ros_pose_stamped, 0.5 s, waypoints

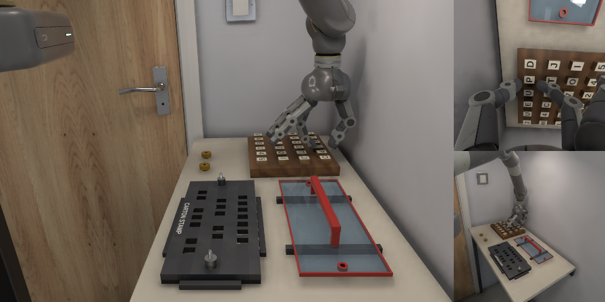R 695 154 68, 0 0 -100, -98 19 0, 28, tips 0 -27 176, 30 124 157, 0 25 178, -30 124 157. Camera 347 -590 354, 13 92 -36, 99 -16 -4
pose: {position: {x: 0.6949, y: 0.1536, z: 0.0682}, orientation: {x: -0.638, y: 0.770, z: 0.001, w: 0.000}}
gripper: {position: 0.0283}
thumb: {thumb_x: 0.0000, thumb_y: -0.0269, thumb_z: 0.1758}
index: {index_x: 0.0303, index_y: 0.1244, index_z: 0.1567}
middle: {middle_x: 0.0000, middle_y: 0.0247, middle_z: 0.1779}
ring: {ring_x: -0.0303, ring_y: 0.1243, ring_z: 0.1568}

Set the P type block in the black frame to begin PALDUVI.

pose: {position: {x: 0.6941, y: 0.1526, z: 0.0483}, orientation: {x: -0.638, y: 0.770, z: -0.002, w: 0.003}}
gripper: {position: 0.0275}
thumb: {thumb_x: 0.0000, thumb_y: -0.0251, thumb_z: 0.1759}
index: {index_x: 0.0303, index_y: 0.1244, index_z: 0.1564}
middle: {middle_x: 0.0000, middle_y: 0.0228, middle_z: 0.1779}
ring: {ring_x: -0.0303, ring_y: 0.1244, ring_z: 0.1564}
